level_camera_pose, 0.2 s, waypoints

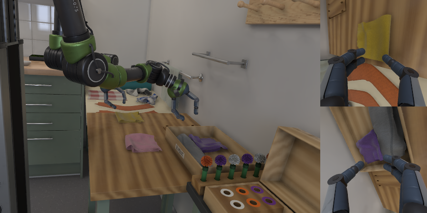R 153 316 1017, 49 87 -8, -87 50 3, 43, tips 0 -31 146, 12 30 147, -12 30 147. L -184 389 1315, 57 80 -16, -82 54 -20, 39, tips 0 29 146, 12 -28 147, -12 -27 146. Camera 455, 3 28 96, 99 -10 0
R538579504549587492413550503043t500500500i500500500m500500500 L454597579557580484418554480039t500500500i500500500m500500500

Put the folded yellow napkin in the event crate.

R534578506552585495416552516044t500501500
